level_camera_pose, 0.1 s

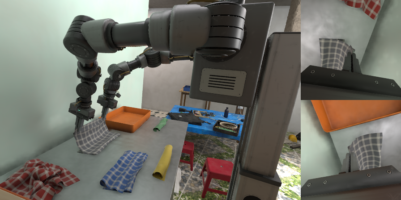R -262 333 954, -23 97 7, 93 24 -29, 2. L -328 333 743, -23 97 7, -93 -24 29, 2. Base. Camera 452, 2 21 98, 100 -8 0
R434583488477597507593524471002 L418583436477597507407476529002 B500500500

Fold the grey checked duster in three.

R432585490475596508592527471000 L415585436475596508408473528000
